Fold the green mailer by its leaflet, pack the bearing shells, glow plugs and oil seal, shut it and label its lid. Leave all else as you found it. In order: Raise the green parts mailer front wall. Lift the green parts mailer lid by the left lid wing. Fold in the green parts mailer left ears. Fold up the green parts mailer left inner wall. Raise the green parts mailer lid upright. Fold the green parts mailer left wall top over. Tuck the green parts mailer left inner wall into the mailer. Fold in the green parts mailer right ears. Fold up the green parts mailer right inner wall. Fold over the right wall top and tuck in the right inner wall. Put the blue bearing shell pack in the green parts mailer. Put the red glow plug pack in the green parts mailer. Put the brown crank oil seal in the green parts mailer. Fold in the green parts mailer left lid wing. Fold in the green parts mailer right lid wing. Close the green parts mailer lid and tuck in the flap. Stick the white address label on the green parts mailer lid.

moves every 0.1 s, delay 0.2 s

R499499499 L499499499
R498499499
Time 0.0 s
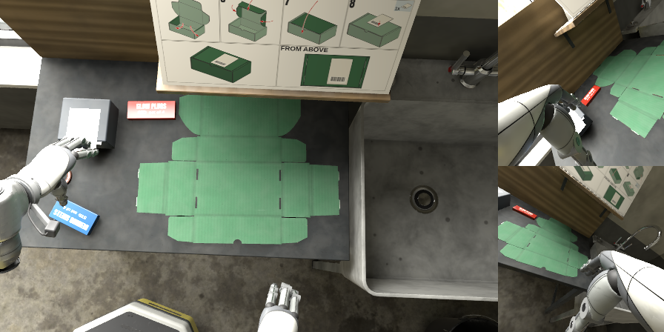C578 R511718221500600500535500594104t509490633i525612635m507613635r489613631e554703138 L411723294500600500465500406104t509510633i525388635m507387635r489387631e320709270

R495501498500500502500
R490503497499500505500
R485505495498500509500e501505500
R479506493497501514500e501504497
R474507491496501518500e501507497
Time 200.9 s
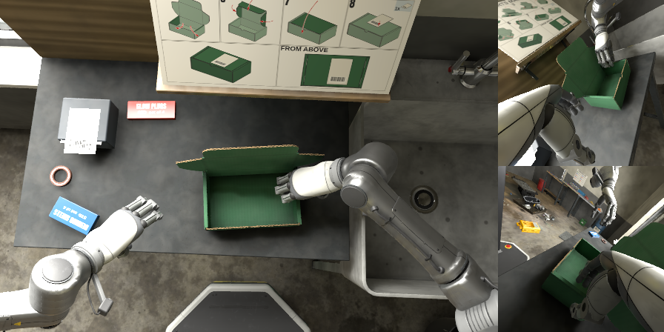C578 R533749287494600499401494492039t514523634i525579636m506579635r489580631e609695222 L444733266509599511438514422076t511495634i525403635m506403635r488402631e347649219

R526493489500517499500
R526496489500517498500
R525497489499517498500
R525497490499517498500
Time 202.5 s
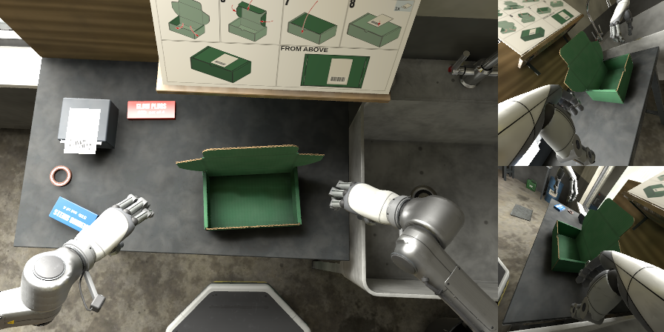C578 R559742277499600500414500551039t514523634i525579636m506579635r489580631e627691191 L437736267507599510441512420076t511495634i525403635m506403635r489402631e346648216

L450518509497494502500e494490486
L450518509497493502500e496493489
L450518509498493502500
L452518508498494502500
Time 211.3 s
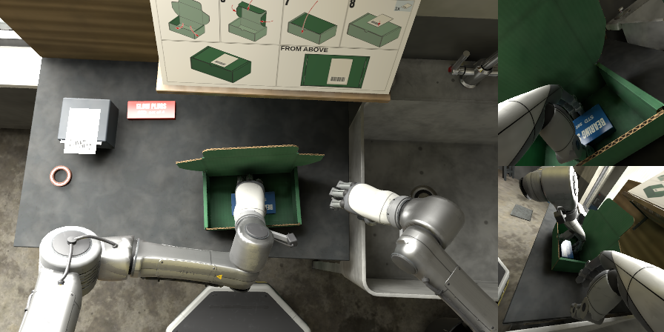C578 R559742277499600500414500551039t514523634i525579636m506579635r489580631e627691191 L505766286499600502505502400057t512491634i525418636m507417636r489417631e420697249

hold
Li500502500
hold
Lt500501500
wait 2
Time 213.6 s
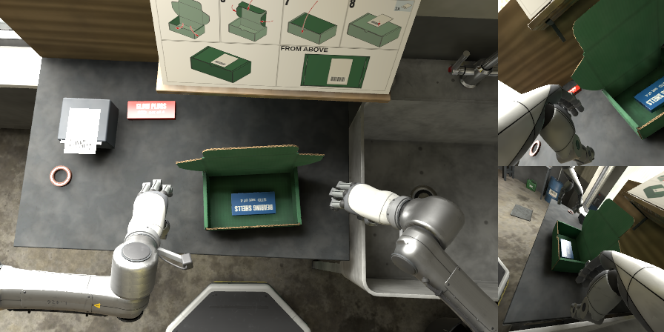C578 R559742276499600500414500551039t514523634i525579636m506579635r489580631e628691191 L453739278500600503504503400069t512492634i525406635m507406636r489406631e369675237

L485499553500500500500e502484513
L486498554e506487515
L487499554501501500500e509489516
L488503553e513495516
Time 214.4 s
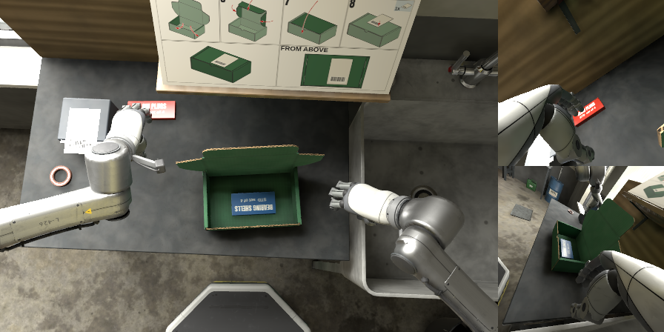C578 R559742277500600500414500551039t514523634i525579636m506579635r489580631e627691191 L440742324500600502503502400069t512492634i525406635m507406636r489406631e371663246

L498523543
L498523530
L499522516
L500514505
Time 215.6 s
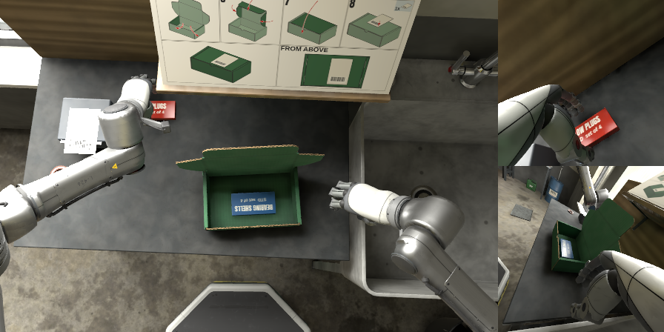C578 R559742277499600500414500551039t514523634i525579636m506579635r489580631e628691191 L439761346500600502502502400069t512492634i525406635m507406636r489406631e390673255

L500511499e509506501
L500505499
hold
Lt501496500i500504500m500504500r500503500
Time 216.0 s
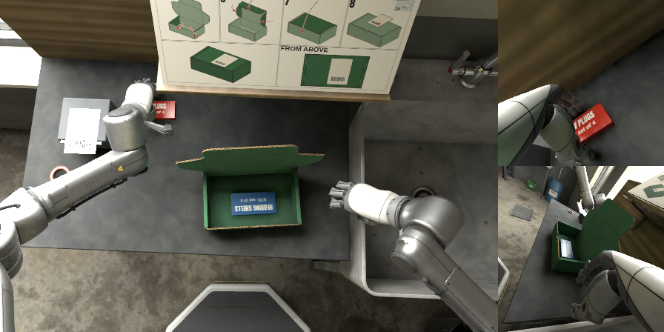C578 R559742277499600500414500551039t514523634i525579636m506579635r489580631e628691191 L440767347500600502502502400070t512492634i525406635m507406636r489406631e393677255

Lt501494500i500506500m500505500r500505500
L499500499m500505500r500505500
Lt501495500i500505500m500505500r500505500
Lt501495500i500505500m500505499r500505500
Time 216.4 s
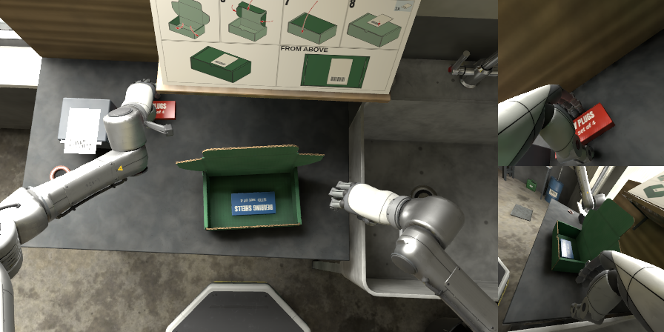C578 R559742277499600500414500551039t514523634i525579636m506579635r489580631e628691191 L440767347500600502502502400063t512490634i525411635m507410636r489409631e394677255

Li500505500m500505499r500505500
Lt501495500i500505500m500505500r500505500
Lt501495500i500505500m500504500r500505500
Li500505500m500504500r500505500
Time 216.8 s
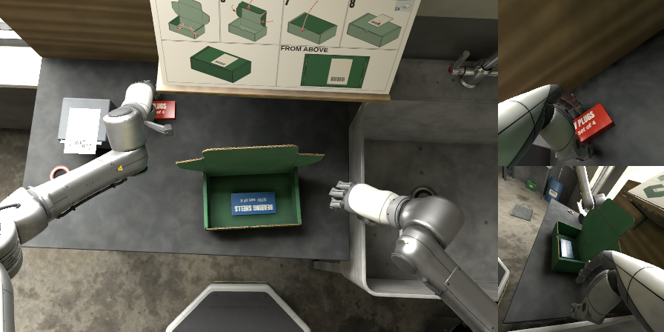C578 R559742277499600500414500551039t514523634i525579636m506579635r489580631e628691191 L440767347500600502502502400054t512487634i525417635m507416635r489415631e394677255

Lt501495500i500505500m500505500r500505500
Lt501495500i500499500r500505500
Lt500499500m500504500r500505500
Lt500496500i500502500m500501500r500501500
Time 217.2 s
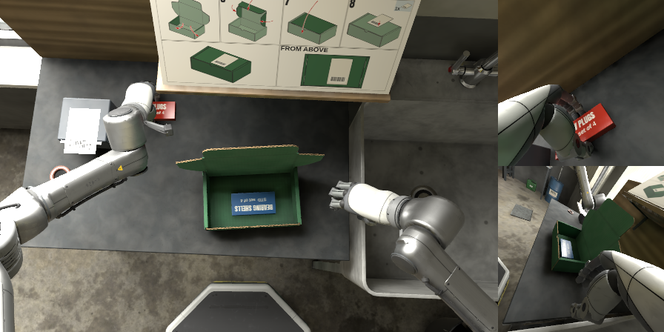C578 R559742277499600500414500551039t514523634i525579636m506579635r489580631e628691191 L440767347500600502502502400046t513484634i525422635m507421635r489421632e394677255

Lt501488499i499508499m500502499r500502499
Lt502480497i499512498m500504499r500503499
Lt502478497i499510498
L499498499t502477496i499511498m500506499
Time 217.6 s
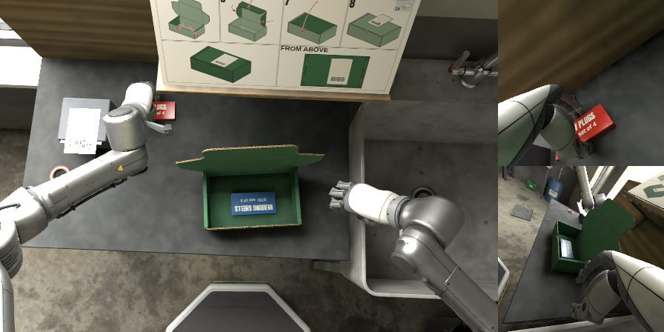C578 R559742277499600500414500551039t514523634i525579636m506579635r489580631e628691191 L440767347500600502502502400044t513483634i525423635m507422635r489422631e394677255

L499493499t502478496
L500487499t501478496i499512497m500507498
L500483499t501478496
L500485498t501478496
L499491499t501478496
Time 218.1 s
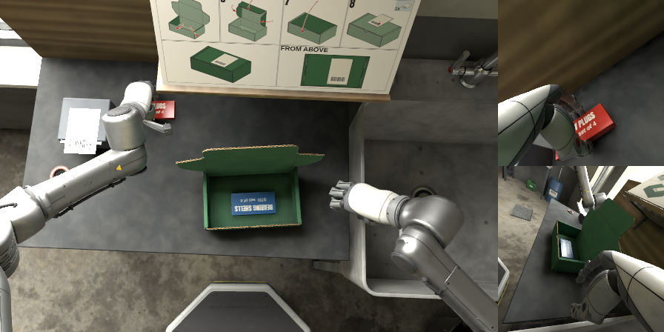C578 R559742277499600500414500551039t514523634i525579636m506579635r489580631e628691191 L440764347500600502502502400043t513482634i525423635m507423635r489422631e392676255

Lt501478496
Lt501478496
Lt501478496
Lt501478496
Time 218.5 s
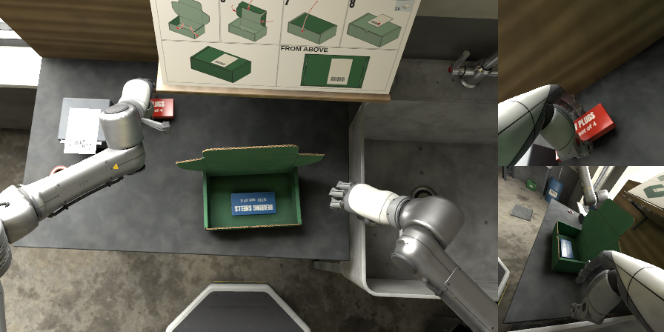C578 R559742277499600500414500551039t514523634i525579636m506579635r489580631e628691191 L440761347500600502502502400043t513482634i525424635m507423635r489422631e390674255

Lt501478496
L499497499t501478496
Lt501478496
L499498499t501478496i499511498
Lt501478496
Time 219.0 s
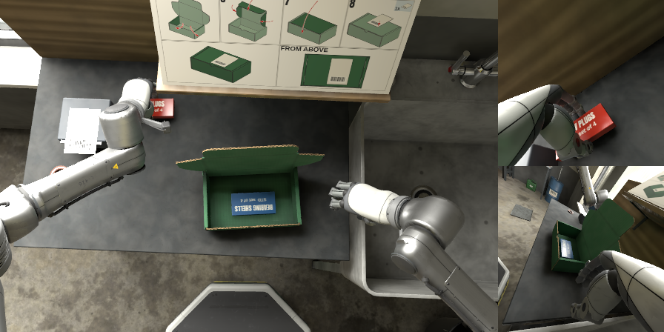C578 R559742277499600500414500551039t514523634i525579636m506579635r489580631e628691191 L440761347500600502502502400043t513482634i525424635m507423635r489422631e390674255

Lt501478496
L499497497t501478496
L499491488t501478496
L498482477t501478496
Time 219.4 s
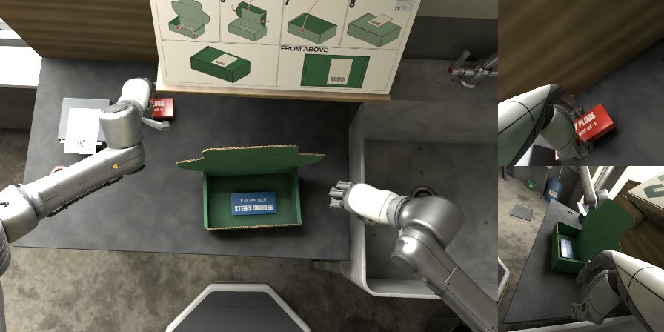C578 R559742277499600500414500551039t514523634i525579636m506579635r489580631e628691191 L439760347500600502502502400043t513482634i525424636m507423635r489422631e390674255

L496475467t501478496e472485489
L496471460t501478496e469481487
L496469456t501478496e469481485
L497469455499499500500t501478496e471482483
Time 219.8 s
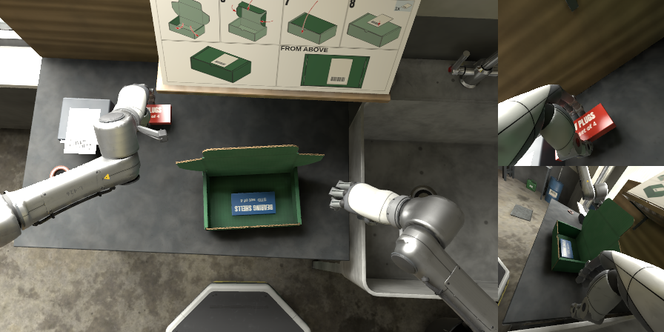C578 R559742277499600500414500551039t514523634i525579636m506579635r489580631e628691191 L439754339499600503502503400043t513482634i525424636m507423635r489422631e382670251

L498474453t501478496e475485483
L500480450t501478496e478489482
L501489446t501478496e481496480
L502495445t501478496e484501480
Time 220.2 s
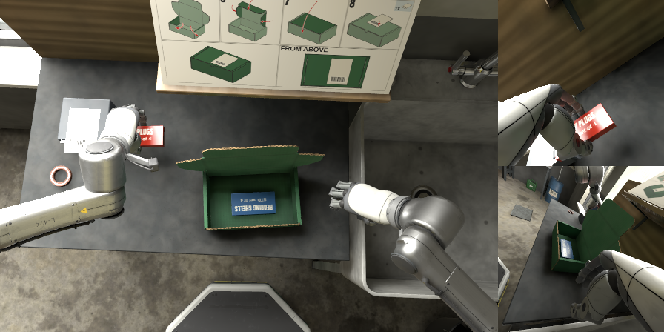C578 R559742277499600500414500551039t514523634i525579636m506579635r489580631e628691191 L437741320500600504503504400043t513482634i525424636m507423635r489422631e369663244

L503500444t501478496e488505481
L504501444t501478496e489507481
L505500444t501478496e491508481
L507500446499499500500t500478496e494511483
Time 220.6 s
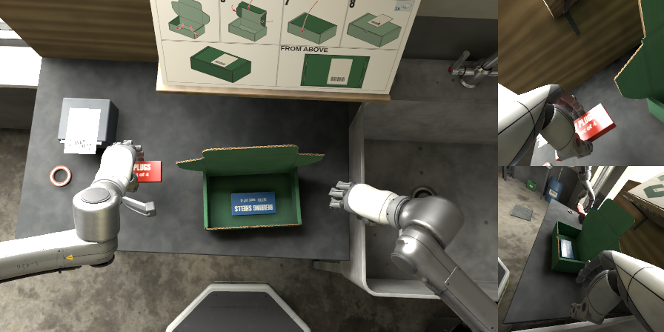C578 R559742277499600500414500551039t514523634i525579636m506579635r489580631e628691191 L438738297500600504503504400043t513482634i525424636m507423635r489422631e361663235

L519501455t500478496e506519495
L534502468t500478496e520528509
L546502485t500478496e533532522
L552501499t500478496e543531530
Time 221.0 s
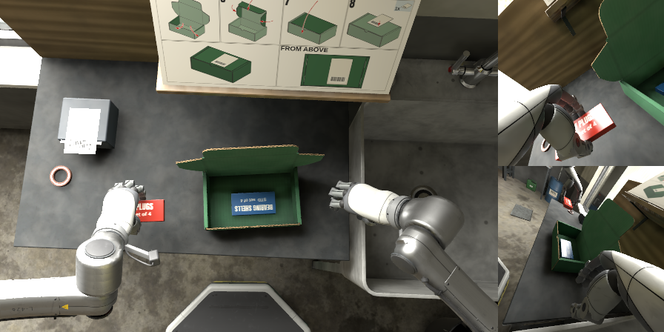C578 R559742276500600500414500551039t514523634i525579636m506579635r489580631e627691191 L442739276500600504504504400043t513482634i525424636m507423635r489422631e359668228

L554501505t500478496e548528531
L554501505t500478496e551524529
L554500505500499500500t500478496e552521526
L553500505t500478496e553518523
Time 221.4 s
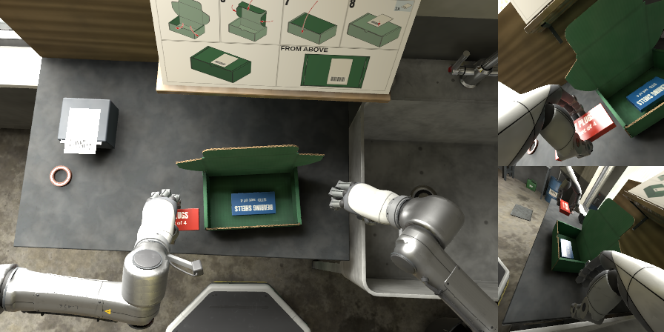C578 R559742277500600500414500551039t514523634i525579636m506579635r489580631e627691191 L462740273499600503504503400043t513482634i525424636m507423635r489422631e376682238

L553500505t500478496e552515520
L553501506t500478496e552512518
L551504509t500478496e551509514
L545510512t500478496e545507510
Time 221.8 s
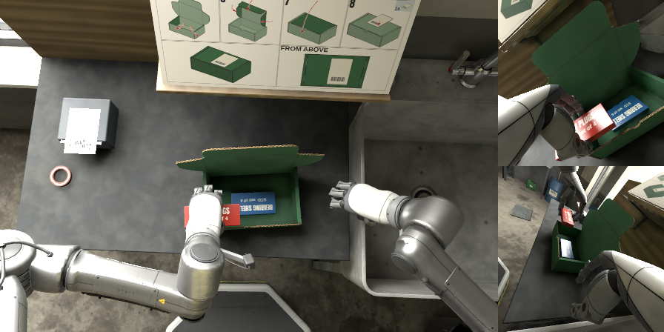C578 R559742277500600500414500551039t514523634i525579636m506579635r489580631e627691191 L486741275499600502505502400043t513482634i525424636m507423635r489422631e399690248

L527522516t500478496e528506504
L510533519t500478496e512506498
L499535514t500478496e503506495
L496530507t500478496e501507494
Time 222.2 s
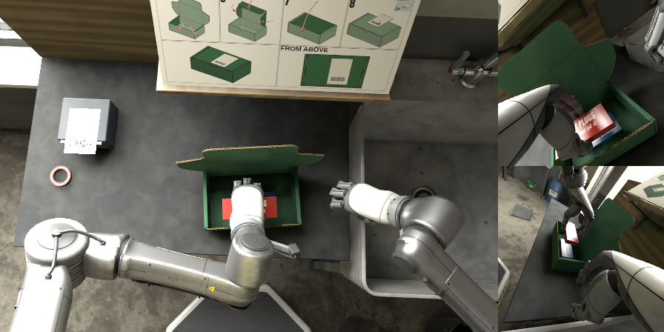C578 R560742277499600500414500551039t514523634i525579636m506579635r489580631e627691191 L504744280499600502505502400043t513482634i525424636m507423635r489422631e417693252

L497520501t500478496e500506495
L498511499t500478496
L498506499t500478496
L498506499t500483497i499509498m499505499r500502500
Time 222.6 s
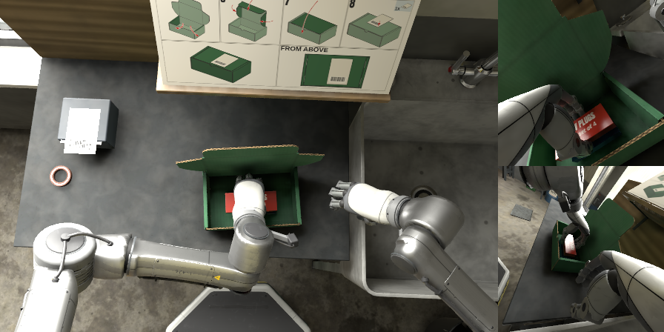C578 R559742277499600500414500551039t514523634i525579636m506579635r489580631e627691191 L505759285499600502505502400043t513482634i525424636m507423635r489422631e419696250

Lt500494500i500503500m500502500r500501500
L499501499t500501500i500499500m500499500r500499500
hold
L499500499i500499500m500499500r500499500
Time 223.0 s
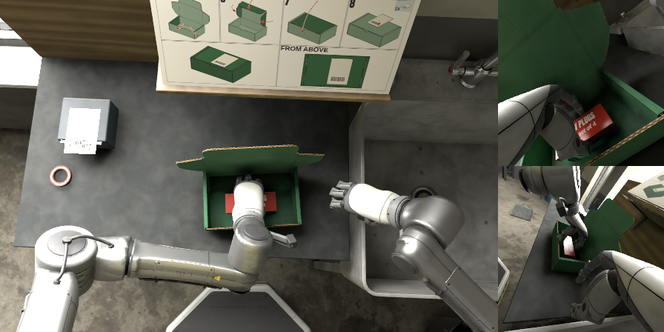C578 R559742277499600500414500551039t514523634i525579636m506579635r489580631e627691191 L505761285499600503505503400043t513483634i525423636m506422636r489422632e419697249

Lt500501500i500499500m500499500r500499500
Lt500503500i500497500m500497500r500497500
Lt499506500i500492500m500492500r500491500
Lt499504500i500491500m500492500
Lt500501500
Lt500498500
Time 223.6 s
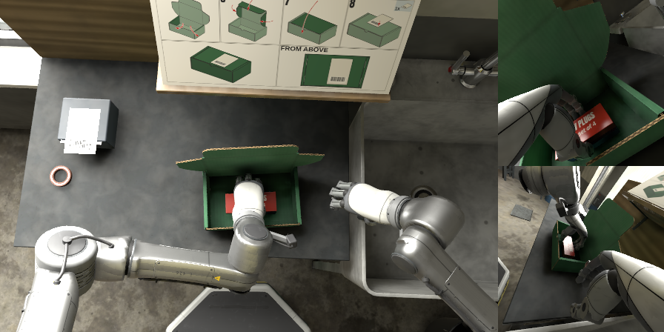C578 R559742277499600500414500551039t514523634i525579636m506579635r489580631e627691191 L505762285499600503505503400052t512487634i525419636m507418636r489418632e419697249

Lt500497500
hold
hold
L499485497
L499470494e497491507
